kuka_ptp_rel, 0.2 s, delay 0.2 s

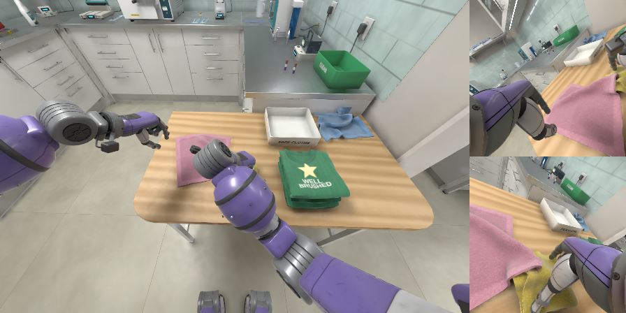R joints 45 -6 -42 103 -32 -115 71, 454 -17 840, -1 0 -100, 71 -70 -1, 64, tips 15 -7 124, 15 100 125, 7 43 74, -10 40 66. L joints 70 72 -53 115 65 -41 14, 516 236 942, 18 -11 -98, -85 49 -21, 13, tips 15 -27 124, 16 -67 126, 6 -43 74, -10 -40 66. Torso joints 433. Base. Head 0 52. Camera 161 0 1309, 62 0 -78, 0 -100 0

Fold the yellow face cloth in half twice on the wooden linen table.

R: PTP_REL {A1 0.50, A2 0.92, A3 -0.98, A4 -0.34, A5 1.28, A6 -0.16, A7 1.66}
R: GRIP(62.8)
R: SET_thumb({thumb_x 0.0, thumb_y 0.4, thumb_z 1.0})
R: SET_index({index_x 0.1, index_y -0.1, index_z 1.1})
L: PTP_REL {A1 0.05, A2 0.05, A3 0.04, A4 0.07, A5 0.04, A6 -0.04, A7 0.02}
L: GRIP(13.4)
